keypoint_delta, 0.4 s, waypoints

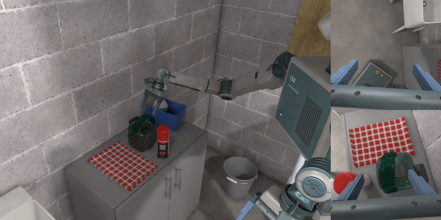R -71 810 1276, -36 87 -34, -69 0 73, 88. L 239 586 378, -32 95 2, -62 -22 75, 110. Camera 1074, 2 54 84, 100 -3 0

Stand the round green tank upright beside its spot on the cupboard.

R489552490487501513512501490 L500500500
